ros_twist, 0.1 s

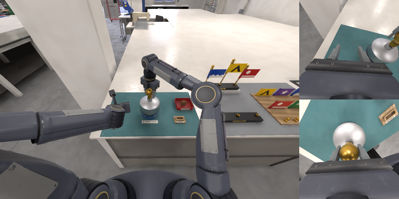R 571 -2 194, 0 0 -100, -61 -79 0, 53. L 474 171 202, 80 18 -57, 21 -98 0, 56. Base. Head 0 45. Camera 55 0 665, 71 0 -71, 0 -100 0

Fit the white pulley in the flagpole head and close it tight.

right_twist: {linear: {x: 0.000, y: 0.000, z: 0.000}, angular: {x: -0.01, y: -0.02, z: -2.09}}
right_gripper: {position: 0.043}
left_twist: {linear: {x: 0.000, y: 0.000, z: 0.000}, angular: {x: 0.00, y: 0.00, z: 0.00}}
left_gripper: {position: 0.056}
cmd_vel: {linear: {x: 0.000, y: 0.000}, angular: {z: 0.00}}
head: {pan: 0.00, tilt: 0.00}
